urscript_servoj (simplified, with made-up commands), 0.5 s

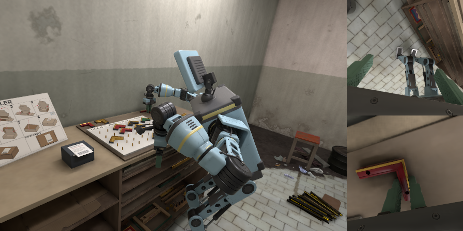R joints 114 73 -79 73 -93 94 46, 507 -589 886, 0 0 -100, -71 -70 0, 15. L joints 132 84 -72 118 -62 105 -138, 371 382 1043, 1 -26 -97, 0 -97 26, 110. Torso joints 356. Base. Camera 367 1129 1486, -5 -94 -34, -99 1 11
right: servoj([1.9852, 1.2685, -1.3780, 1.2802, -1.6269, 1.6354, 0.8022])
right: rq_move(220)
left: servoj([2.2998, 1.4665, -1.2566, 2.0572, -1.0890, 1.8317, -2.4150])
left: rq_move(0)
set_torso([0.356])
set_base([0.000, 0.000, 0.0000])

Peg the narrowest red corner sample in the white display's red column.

right: servoj([2.1351, 1.2623, -1.3846, 1.4364, -1.5909, 1.7807, 0.8971])
right: rq_move(255)
left: servoj([2.3036, 1.4649, -1.2536, 2.0551, -1.0864, 1.8359, -2.4133])
set_torso([0.354])
set_base([0.000, 0.000, 0.0002])
